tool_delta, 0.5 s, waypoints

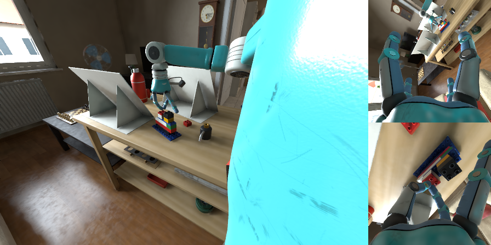R -95 219 513, 0 100 1, -75 0 -67, 0, tips 0 -5 123, 99 0 106, 0 6 122, -98 0 106. L -454 -68 -184, 37 26 89, 87 26 -43, 126, tips 0 73 123, 73 0 123, 0 -73 123, -73 0 123. Base. Head -60 30. Camera 339, 0 50 86, 100 0 0

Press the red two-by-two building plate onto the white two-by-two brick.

R499500486500499499501t500500499i501500499m500499499r500500500 L500500500 B500500500 E500500
